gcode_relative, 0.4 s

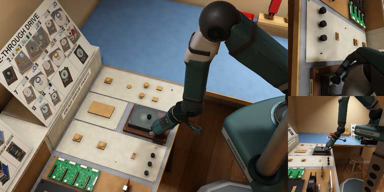R 304 322 44, 40 -18 -90, 0 98 -19, 12, tips 17 28 107, 18 66 107, 6 44 74. Base. Camera -340 606 1145, 59 -19 -79, -31 -95 0

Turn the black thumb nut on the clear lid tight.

G91 G1 X0.2 Y0.5 Z-0.1 A0.0 B0.0 C0.0 S4.9
M100 (thumb) 0.0 5.1 0.0
M100 (index) 0.2 -5.3 1.2
